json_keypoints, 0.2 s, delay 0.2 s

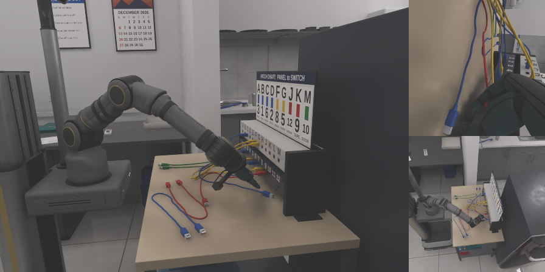R 599 -174 52, 71 -1 -71, 2 100 0, 13, tips 12 21 104, 13 57 105, 6 36 62. Base. Camera 352 -933 394, 12 97 -23, 99 -13 -3
{"arm": {"points": [513.6, -172.2, 137.1, 598.4, -189.9, 52.5, 598.9, -157.1, 52.5], "thumb": [12.3, 21.3, 104.4], "index": [12.5, 57.4, 105.3], "middle": [5.6, 36.0, 62.0]}, "base": [0.0, 0.0, 0.000]}

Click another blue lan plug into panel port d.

{"arm": {"points": [527.7, -171.0, 121.9, 612.7, -189.5, 37.7, 613.4, -156.7, 37.6], "thumb": [13.0, 20.7, 104.5], "index": [12.4, 57.1, 105.3], "middle": [5.5, 35.7, 61.5]}}
